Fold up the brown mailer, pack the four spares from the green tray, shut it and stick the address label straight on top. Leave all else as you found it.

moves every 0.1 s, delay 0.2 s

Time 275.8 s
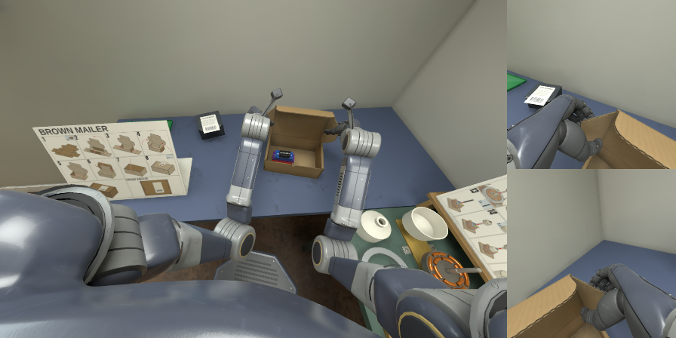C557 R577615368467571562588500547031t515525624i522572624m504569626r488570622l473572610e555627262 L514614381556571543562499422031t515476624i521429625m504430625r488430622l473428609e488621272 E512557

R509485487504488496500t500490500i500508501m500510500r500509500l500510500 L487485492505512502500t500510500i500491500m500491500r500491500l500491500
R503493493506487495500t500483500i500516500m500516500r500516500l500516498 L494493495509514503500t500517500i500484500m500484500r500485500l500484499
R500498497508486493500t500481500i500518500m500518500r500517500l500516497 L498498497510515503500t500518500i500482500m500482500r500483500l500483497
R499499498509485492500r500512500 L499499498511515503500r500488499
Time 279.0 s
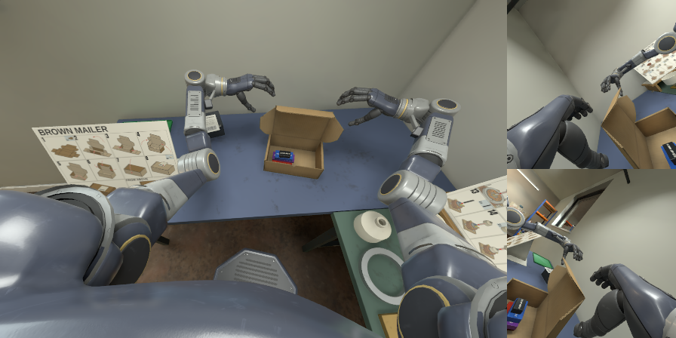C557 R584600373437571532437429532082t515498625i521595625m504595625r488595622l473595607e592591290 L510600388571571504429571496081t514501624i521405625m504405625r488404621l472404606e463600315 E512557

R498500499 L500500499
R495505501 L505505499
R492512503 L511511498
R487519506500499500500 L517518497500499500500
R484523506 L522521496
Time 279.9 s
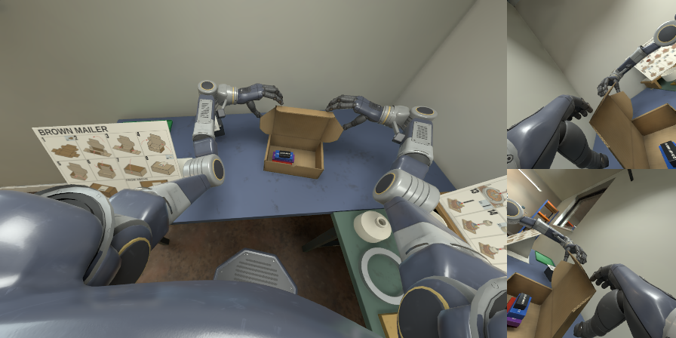C557 R577609376436571531436429531082t515498625i521595625m504595625r488595622l473595607e588593291 L520609387570571505429571495081t514501624i521405625m504405625r488404621l472404607e467604312 E512557

R481505481t500502500i500498500 L510504476
R486507476 L504506473t502497501
R490508474t502505500 L500507471t502495501
R491508473t504505501i500498501 L498508470t504494501
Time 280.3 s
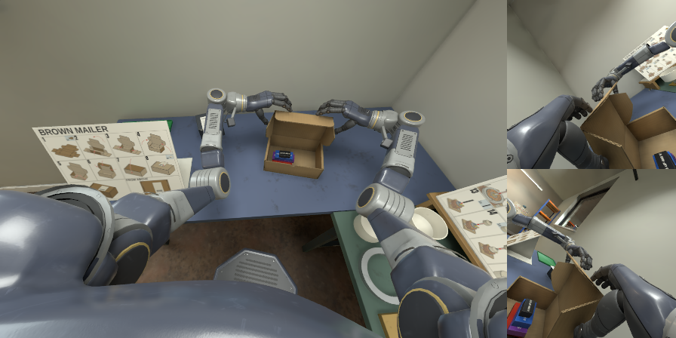C557 R570611373437571531436429531085t514496624i521596625m504595625r488595622l473595607e582604286 L526611381570571506429570495084t514505624i521405625m504405625r488404621l472404606e471610305 E512557

R492509472t505505501 L497510471
R493511473 L496513472t506494501e500515477
R494514475t506505501i500501500 L496515474t506495502
R495516476 L496517476t506495502
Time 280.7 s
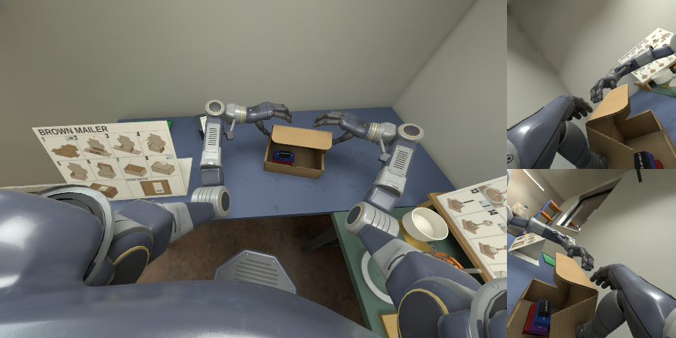C557 R566615361437571531436430531082t512497624i521594626m504595625r488595622l473595607e577614277 L526615368570571506429570495082t512503624i521405625m504405625r488404621l472404607e471618295 E512557

R498518477t506504501 L494518478t506496501
R502518479 L491518481t506496501
R505514483 L489515486
R506510489 L490511492
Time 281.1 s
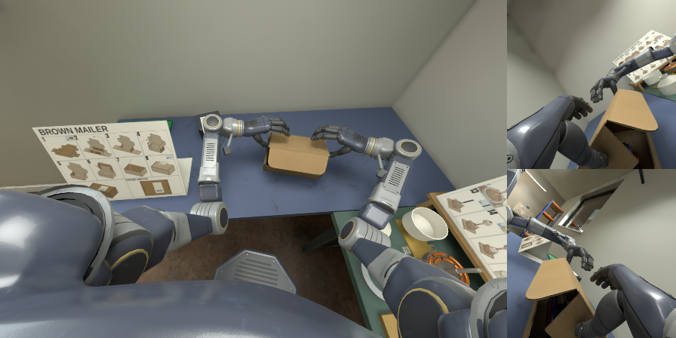C557 R564622351437571531436430531080t515500624i521595626m504595625r488595622l473595607e573621269 L523622359570571506429570495080t515500625i521405625m504405625r488404621l472404606e469624285 E512557

R504505494t501500500i500499500 L493505496t502500500
R502502497t497498500i500496500 Lt498503499
Ri500494500 Lt496503499i500504501
Rt497498500i501493501 Lt496503499
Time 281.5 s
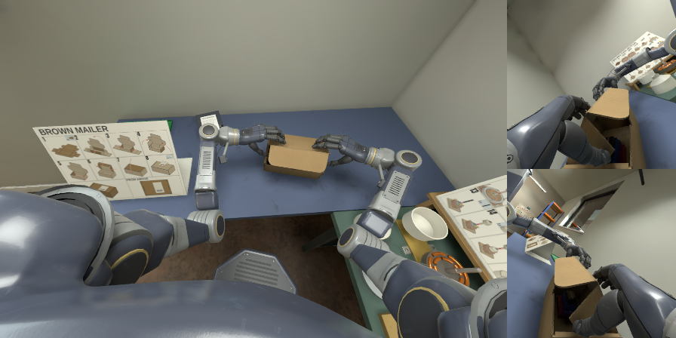C557 R566627346436571531436429531080t519502625i521599625m504595625r488595622l473595607e573623266 L520627355570571505429571495078t519498626i521402625m504405625r488404621l472404607e467626281 E512557

Ri501492501 L499500500i501505501
R501500501499500500500 L500501501499500500500i501505501
R501501503497500501500i500492501 L501502502497500500500
R501503504496500501500 L501502504496500501500i500505501
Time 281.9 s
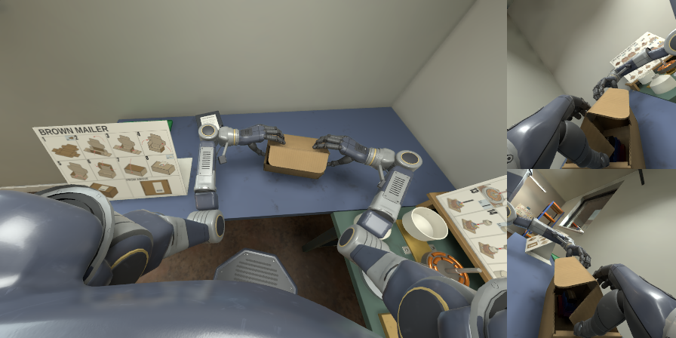C557 R567627346436571531436429531082t515499625i521598624m504595625r488595622l473595607e573623266 L519627355570571505429571495081t515501624i521403625m504405625r488404621l472404607e467626281 E512557

R501504505495500501500i500493501 L501503505495500501500
R501503505495500501500 L501503506495500501500
R501503506495500500500i500494501 L501503506495500501500i500503500
R501504506494500500500 L501503505495500502500
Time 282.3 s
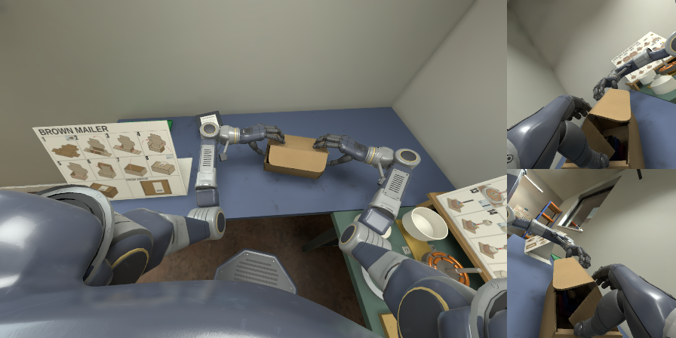C557 R567628348436571527437430534081t515499625i521595625m504595625r488595622l473595607e574621268 L520628357570571502429570491081t515501624i521406626m504405625r488404621l472404607e467625283 E512557

R501504505494500501500i500495501 L502503505495500501500i500502500
R501503504496500501500 L501502505495500501500i500501500
R501502503497500500500i501495501 L501502503
L500501501499500500500
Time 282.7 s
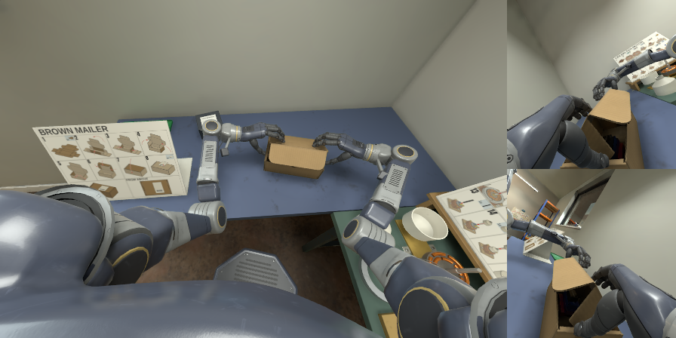C557 R568630351434573520438433541080t515499625i521594625m504595625r488595622l473595607e576619271 L521630360569573495428567485080t515501624i521407626m504405625r488404621l472404607e468624287 E512557

L500500499i500500499
R499500499500500500500i500495501
hold
R500499498 Li500499501
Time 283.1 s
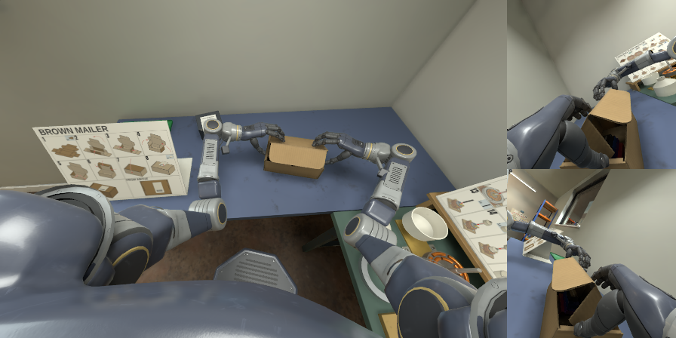C557 R568630352434573518439434543080t515499625i522594626m504595625r488595622l473595607e577618272 L521630361568573493427567483080t515501624i521407625m504405625r488404621l472404607e468623288 E512557

R500493497i499496501 Li500499501
R500486495501500500500
R500481490506500499500
R499481486510500498500i500503499
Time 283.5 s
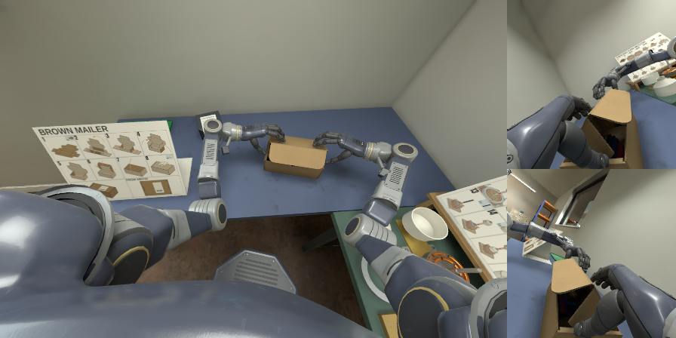C557 R568629351434573518439434543079t515499625i521591626m504595625r488595622l473595607e577618272 L521630361568573493427567483081t515501624i521405626m504405625r488404621l472404607e468623288 E512557

R498485486509502497500i500504499
R496490488505505496500t500497500i500507499m500503500r500503500l499504498
R495493492498509495500
R494494496492512495500r500503500
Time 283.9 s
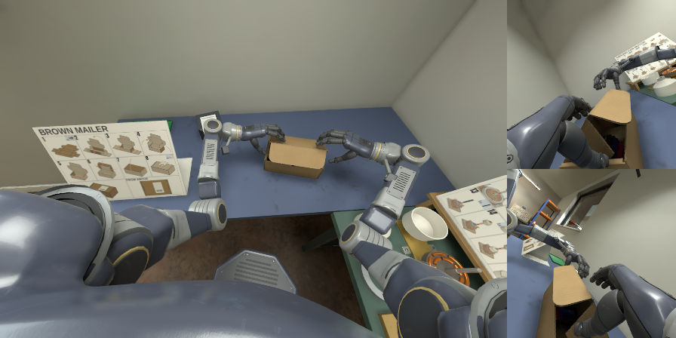C557 R568622347437573528437432537080t515499625i521594626m504595625r488595622l473595607e574621268 L521630361568573493427567483081t515501624i521405626m504405625r488404621l472404607e468623288 E512557

R493495498489514495500
R493495499489514495500
R493495499489514496500
R492495500489514496500
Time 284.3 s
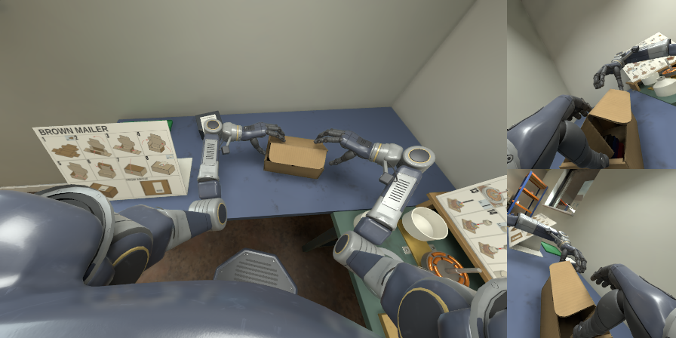C557 R566620345449581530441442556086t515496625i521598626m504598625r488598622l473595607e570625263 L521630361568573493427567483081t515501624i521405626m504405625r488404621l472404607e468623288 E512557

R492494500489514495500
R492494500488514495500
R491494501488514495500
R491494501489514495500
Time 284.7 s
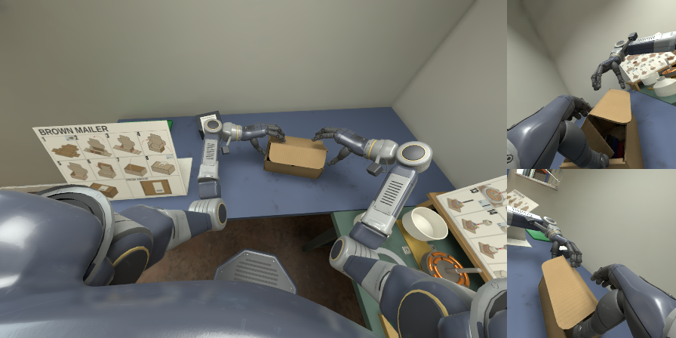C557 R563618345461589525451457576086t515496625i521598626m504598625r488598622l473595607e567627260 L521630361568573493427567483081t515501624i521405626m504405625r488404621l472404607e468623288 E512557

R491494502489514495500
R490495502489513495500
R491498503490512496500
R492503504492511496500
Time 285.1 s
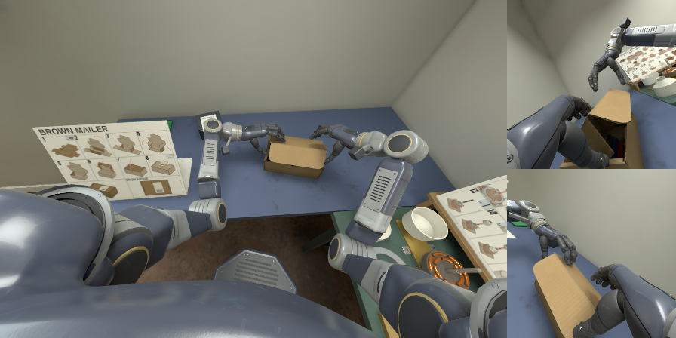C557 R560616346472595516467475591086t515496625i521598626m504598625r488598622l473595607e566626262 L521630361568573493427567483081t515501624i521405626m504405625r488404621l472404607e468623288 E512557

R493513503495507498500
R495521503499502500500t500503500i500497500m500496500r500497500l500499500
R498519502504499501500t500504500i500496500r500496500
R499512501508499502500i500496500m500495501r500496500l500497501
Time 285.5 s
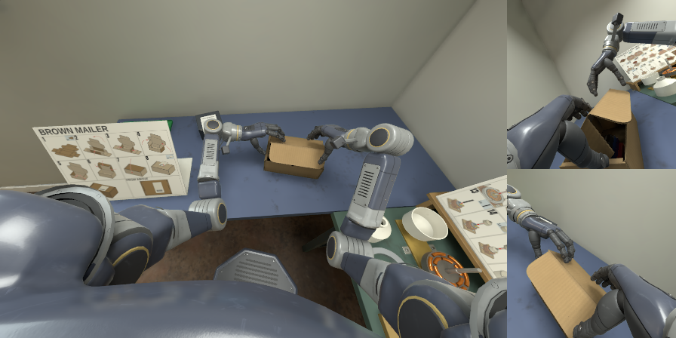C557 R557620348477597509478486597086t515496625i521598626m504598625r488598622l473595607e565626264 L521630361568573493427567483081t515501624i521405626m504405625r488404621l472404607e469623288 E512557

R500507501510499502500t500503500i500496500m500495501r500496500
R499505501510498502500t500503500i500496500m500495500r500496500l499499500
R499505502510498503500t500503500i500496500m500496500r500496500
R499505502510498503500t500507500i500496500m500495500r500496500l499498500
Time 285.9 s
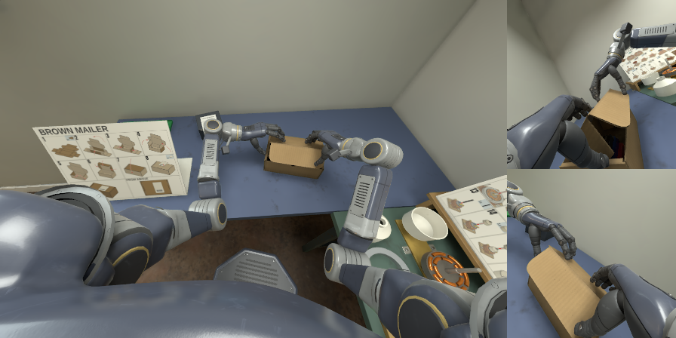C557 R557625349475595519477475594076t515500625i521592626m504591626r488593622l474589609e562629256 L521630361568573493427567483081t515501624i521405626m504405625r488404621l472404607e468623288 E512557

R499504502509497503500t500509500i500496500m500495500r500496500l499499499
R499503501509496503500t501499500i500496500m500495500r500496500l499500499
R500503502509496502500i500496500m500495500r500496500l499502499
R500503502508496502500i500496500m500495500r500495500l499503498
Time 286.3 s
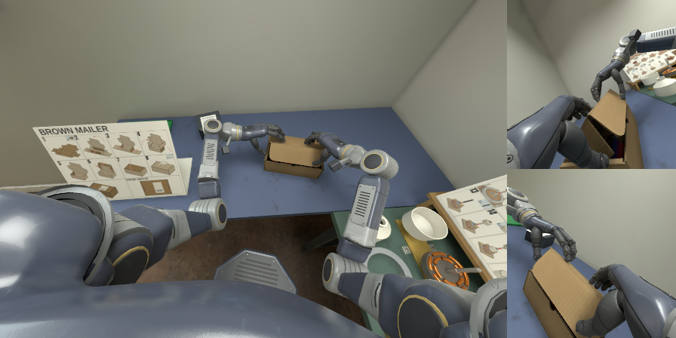C557 R556627351470590531474461588067t514504624i521587626m504585626r488588622l473583611e561631250 L521630361568573493427567483081t515501624i521405626m504405625r488404621l472404607e468623289 E512557

R499505501507495502500i500496500r500495500l499504498
R500506499507496502500i500496500m500497500r500495500l499508498
R500508498506497502500t499504500i500499499m500499499r500494500
R500508497505497502500t499508500i500497499m500498499
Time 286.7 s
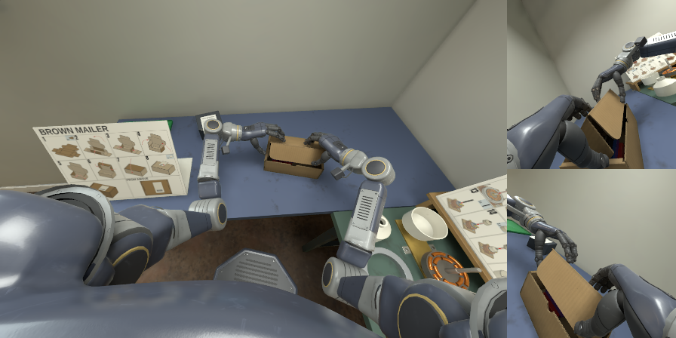C557 R556628352465585539470450581065t516501625i521583626m504580626r488582622l473583611e560631248 L521630361568573493427567483081t515501624i521405626m504405625r488404621l472404607e469623289 E512557

R500505497i500498500
R499503498t500507500i500494500m500496500r500497500
hold
Rm500495500
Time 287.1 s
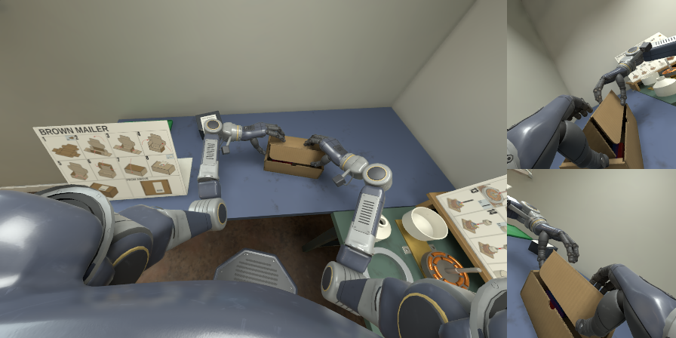C557 R557630351461581543469444577062t515505624i521584625m504580625r488577622l472590609e559632245 L521630361568573493427567483081t515501624i521405626m504405625r488404621l472404607e469623289 E512557

L499498499
R498504498498500499500 L495491500500500501500
R498506496495501498500 L489483500500499501500t500496500i500503500m500503500r500504500l500503501
R497507494492502496500 L482481498502495504500t500495501i500501500m500501500
R497508493489504494500 L476484495503491507500t500497500i500502500m500503500
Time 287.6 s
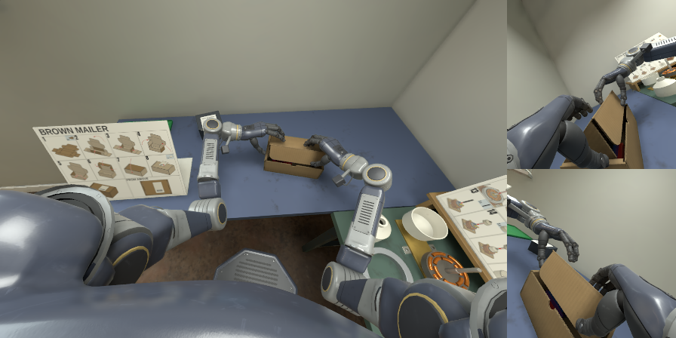C557 R556630351462582543469445577059t516506624i521582625m504579625r488575622l472590609e559632245 L520629361568573493427566483081t515501624i521405626m504405625r488404621l472404607e468623289 E512557

R497507493486506493500t499504500i500497500m500497499 L474489493504489509500t500496500i500504500m500505500r500504500l500503501
R497506493485507492500t499503500i500502500m500502500r500507500l500496500 L474493492504488510500r500506500l500506502
R497506493485507491500m500502500l500494500 L475495492505487510500t500496500i500504500m500505500
R497507494486506492500t500503500i501500500m500499500r500504500l500498500 L477495492505487509500t500496500i500504500m500505500r500504500
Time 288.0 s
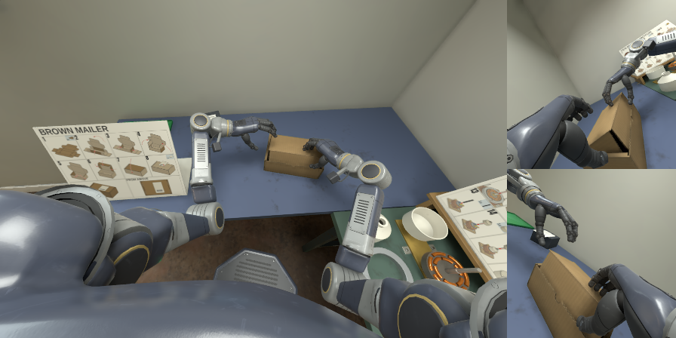C557 R556633349470589533471458586055t516510624i521580625m504580626r488575622l472590609e559632245 L511623360561579504424560477073t515497625i521408626m504409625r488409621l472407608e466625285 E512557

R498509496487504494500t500504500i500496500r500495500l500492500 L483495494503490507500t500496500i500504500
R499512497488502495500t500507499i500494500m500494499r500498500l500496500 L490497496502494505500t500498500i500501500m500501500
R499514498489500496500t500507499i500495500l500497500 L495499498t500492500i500503500m500502500
R499513498490499496500t500508499i500495500m500492499 Lt500498500i500501500m500501500
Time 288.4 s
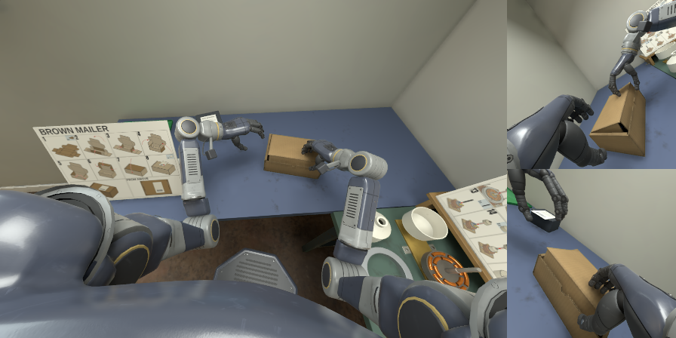C557 R555635347482597518475478594055t515513624i521581625m504585626r488580622l473584609e560631249 L500621358548586519421552466062t515492625i521414626m504415625r488415621l472413609e463628277 E512557

R500510498493499497500t500497500i500502500m500494500 L500499499t500493500i500504500m500503500
R500506497495500498500t500495501 Lt500503500i501500500m500499500
R500497497m500495501 Li501500500m500499500
R500486498498500500500m500495501 Li500499500
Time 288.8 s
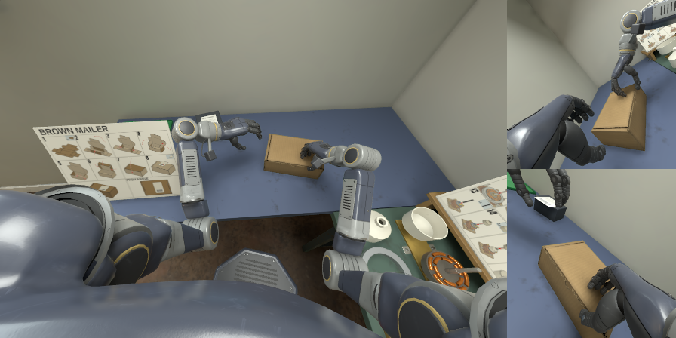C557 R555639347487599507473490596043t515521624i521575625m504582624r488579622l473581609e561630253 L499621358546586521421550465056t515487625i521416626m504417625r488415621l472413609e463629276 E512557

R500481499m500498500
R500482499m500501500
R500489499
hold
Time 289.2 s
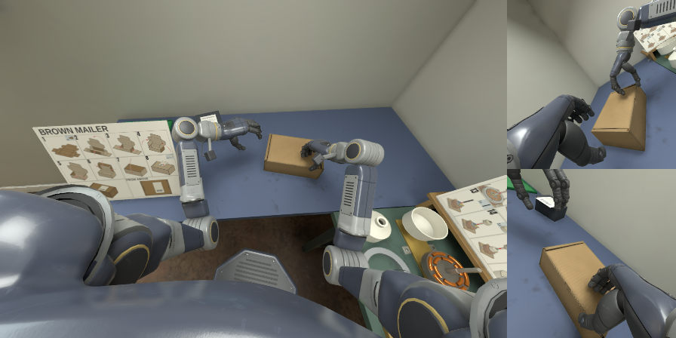C557 R555635346488599504473493596048t515515625i521579625m504577625r488579622l473581609e561629256 L499621358546586520421550465059t515490625i521416626m504416625r488415621l472413609e463629276 E512557

hold
hold
R502499501500498500500 L497501501501495500500t500497500i500501500m500501500r500501500l500502500
R503498503500496500500t500501500r500499500l500499500 L493502503502490500500t500492500i500503500m500502500r500503500l500503500
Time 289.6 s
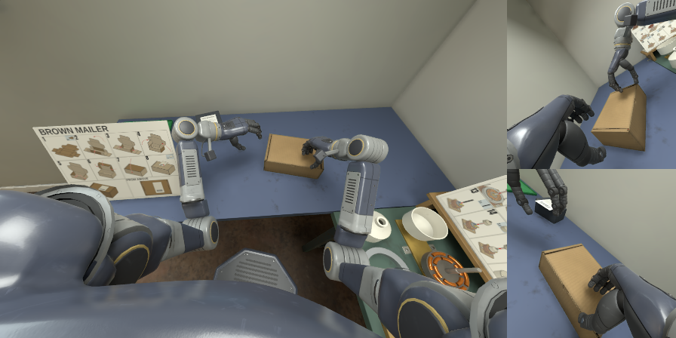C557 R555632346488599504473493596049t515515625i521579625m504578625r488579622l473581609e562628258 L499621358546586520421550465059t515490625i521416626m504416625r488415621l472413609e463629276 E512557

R504497504500494500500i500499500m500499500 L489504504503486499500t500497500i500501500m500501500
R506497505501493500500i500500501m500499500 L486505506504483498500t500493499i500504499m500503499r500503500l500502500
R506497506501492500500t500505499i500497500m500498500l500499500 L485505507504482498500t500502500i500501500m500502500
R506496507501492500500t500502500i500498500m500499500r500499500 L485505507504481499500t500501500i500502500m500503500r500502500l500502500
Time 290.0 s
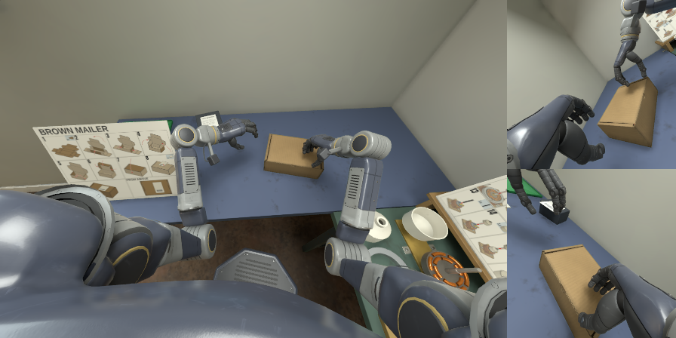C557 R556632348488599503466493594048t515515625i521578625m504578625r488579622l473581609e563627260 L495622360542585530428552454052t515485625i521418626m504417625r488417621l472416610e461630271 E512557

R507497507500492500500t500504500i500497500m500499500l500499500 L485505507504481499500
R507497506500492500500t500500501i500499500r500498500l500499500 L486505507504481499500t500499500i500503500m500503500r500503500l500502500
R506496506501492500500t500499500l500499500 L486505508504481499500t500495500m500501500r500502500
R506496507501492500500t500499500m500499500l500499500 L486505508504481498500t500498500i500503500m500503500r500503500l500502500
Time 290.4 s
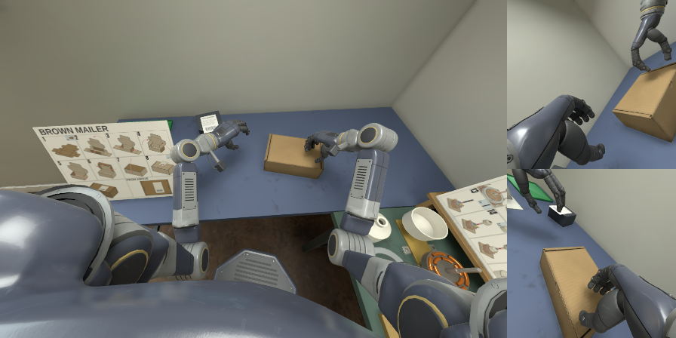C557 R559631351487599502455493589042t515519624i521576626m504577625r488578622l473580609e566625265 L489624364533582546445557439050t515485624i521420625m504420625r488420621l472418610e457632260 E512557

R506497507501492500500l500499500 L486505508505481498500t500496500i500503500m500501500
R506497506501492500500t500501500m499500500r500499500l500498500 L486505508505481499500t500499500m500503500r500503500
R506497506501492500500i500499500m500499500l500499500 L486505508504481499500t500496499i500502500m500501500l500502500
R506496506501492500500m500500501r500498500l500499500 L487505508504481499500t500499500i500502500m500503500r500502500
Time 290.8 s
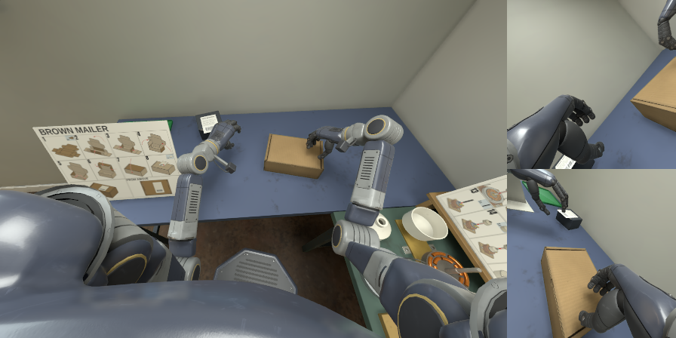C557 R562629354487599502445492583042t515518625i521576625m504576625r488577622l473579609e569622270 L482627369520579559465562429043t515482625i521424625m504423625r488423621l472420610e453632251 E512557

R506496506500493500500t500505499i500497500m500499500 L487505509504481499500t500496500i500503500m500501500l500503500
R506497507500493500500t500501500i500499500l500499500 L487505509504482498500t500500501m500503500r500502500
R506497507501492500500m500498500l500499500 L487505509504482498500t500497500i500502500m500501500l500503500
R506496506501492500500t500499500i500499500m500499500r500499500l500498500 L486505509504481499500t500499500m500502500r500502500l500501500
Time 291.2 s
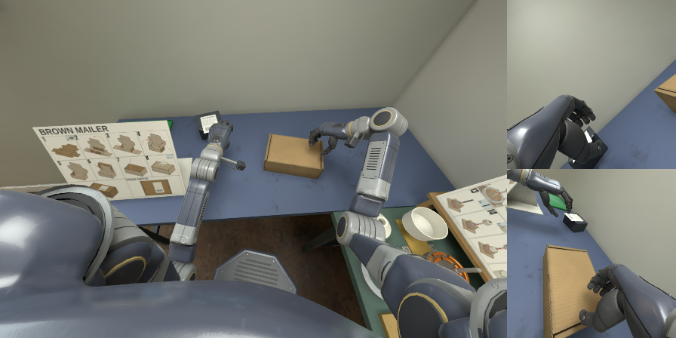C557 R565628357487599501436491576039t515521624i521574625m504575626r488575622l473577609e572618275 L476629373504575566487566426038t515479624i521427625m504425625r488425621l472423610e450632248 E512557

R506496506501492500500m500498500l500499500 L486504509504480499500t500497499i500502500r500502500l500502500
R506497506501492500500i500499500m500499500l500499500 L485504510504480499500t500493499i500504500m500502500r500503500l500503500
R506497506501492500500t500505500i500498500m500498500 L485504510505480499500t499500500i500501500m499500500
R505496506501493500500t500501500i500499500m500499500r500499500l500499500 L486504510505481498500t500496500i500502500m500501500r500502500l500502500
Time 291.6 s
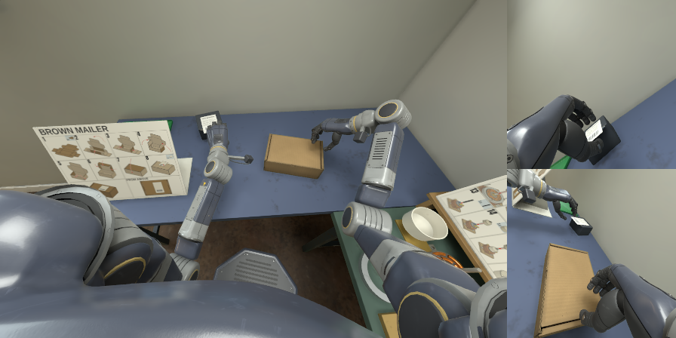C557 R567627361487599500427490567038t515520624i521573625m504574625r488574622l473576609e575613280 L469632377486571569508570429033t516476624i521429625m504427625r488427621l472425610e451632251 E512557

R505497505500494500500 L488503508504484499500t500502500i501500500m500503500
R504497504500495500500i500501500 L491502505503488499500i500501500
L495501502501493500500i500499500m500502500
hold
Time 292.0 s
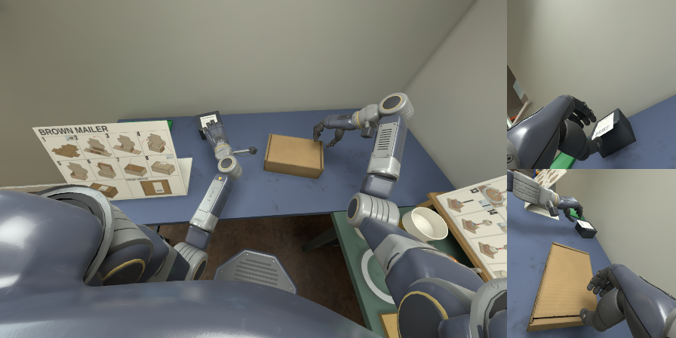C557 R570626363487599499420490559035t515522624i521571625m504572625r488573622l473575609e577609284 L463633381470567567527574438029t515474624i521431625m504429625r488430621l472427610e455632257 E512557

L499499499500500500500
hold
L498500500t500501500l500501500
L495505503t500497500i500503500m500501500
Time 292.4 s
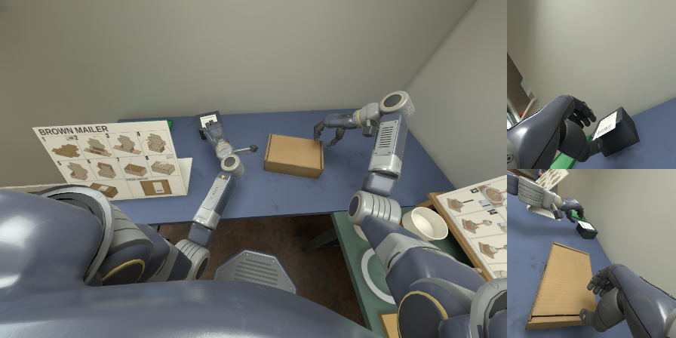C557 R570625364487599499419490558036t515521624i521572625m504572625r488573622l473575609e578607285 L462633382467567567529574440030t515476624i521430625m504430625r488430621l472427610e457632259 E512557

L492511508t500499500i500502500r500501500
L488516512500499499500t500498500
L486518515t500500501m500501500r500502500l500501500
L486514517500499500500t500498500i500502500r500501500
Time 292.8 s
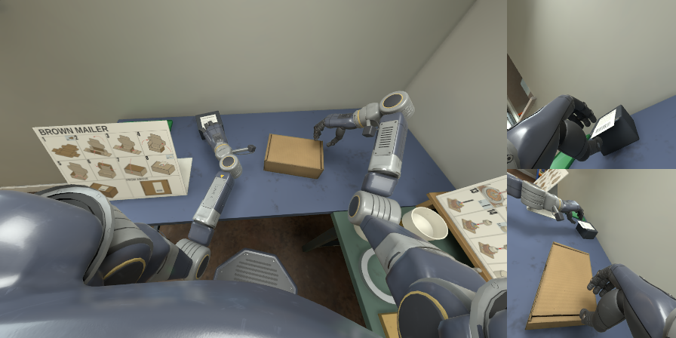C557 R570625364487599499419490558036t515521624i521572625m504572625r488573622l473575609e578607285 L461636384467567567529574440027t515474624i521432625m504431625r488430621l472428610e457632260 E512557

L489508518t500500501i500501500l501501500
L491503516
L492501514t500497500i500503500m500503500r500503500l500504500
L495500509t500494499i500505500m500504500r500504500l500505500
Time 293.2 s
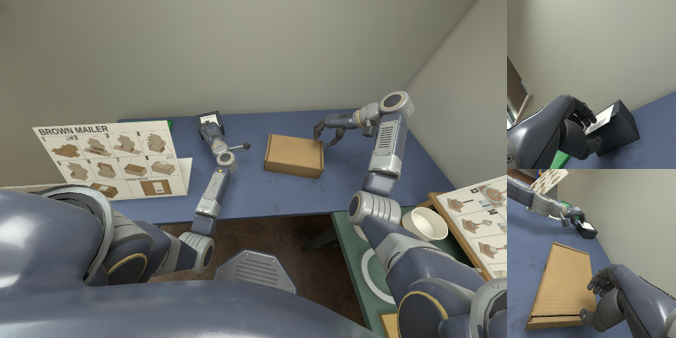C557 R570625364487599499419490558036t515521624i521572625m504572625r488573622l473575609e578607285 L455642392466567566531574440026t515474625i521433625m504432625r488431621l472429610e460632265 E512557

L498500504t500494499i500505500m500504500r500504500l500505500
Lt500495500i500505500m500504500r500504500l500506500
Li500505500m500504500r500504500l500506500
Lt500497500i500505500m500504500r500504500l500506500
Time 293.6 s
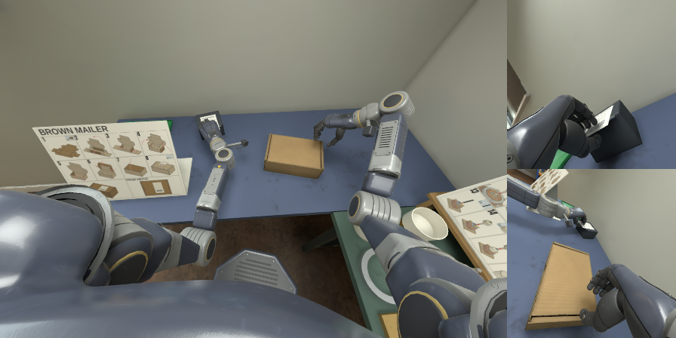C557 R570625364487599499419490558036t515521624i521572625m504572625r488573622l473575609e578607285 L453643396466567566531574440016t515468624i521438625m504436625r488435621l472434610e461631268 E512557

L499499499t500496500i500506500m500505500r500504500l500506500
Lt500496500i500506500m500505500r500504500l500506500
Lt499496500i500501500m500505500r500504500l500506500
L499499499t500498500i500500499m500505500r500504500
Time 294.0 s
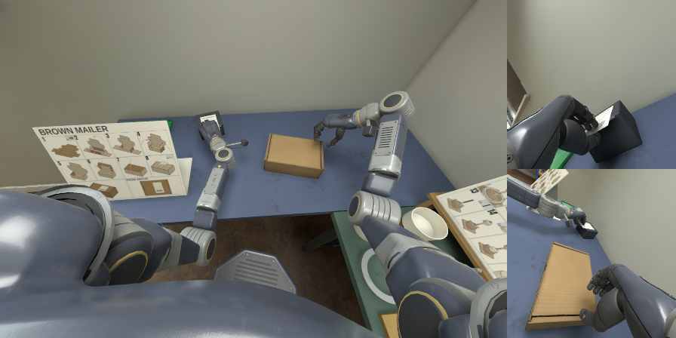C557 R570625364487599499419490558036t515521624i521572625m504572625r488573622l473575609e578607285 L453643396467567566531574440008t516466625i521443626m504441625r488440621l472442610e461631269 E512557

L499499499t500495498i500505498m500501499r500508500l501503499
L499495499t500491497i500507498
L500490498e505500500
L500486497m500501500r500502499
